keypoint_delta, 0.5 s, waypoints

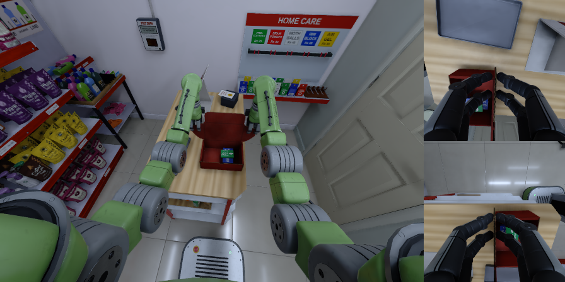R 208 577 526, 0 100 0, -8 0 -100, 0, tips 19 -7 148, 18 9 148, -18 9 147, -18 -9 147. L -83 578 549, 0 100 0, 6 0 100, 6, tips 19 11 146, 18 -11 146, -18 -11 146, -18 10 147. Base. Head 5 52. Camera 1623, 0 79 62, 100 0 0

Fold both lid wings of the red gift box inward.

R500501501499500495500500504t500527482i500462473m500464475r500536475 L500501500501500494501500507t500492497i500511496m500511496r500488495 B500500500 E499500
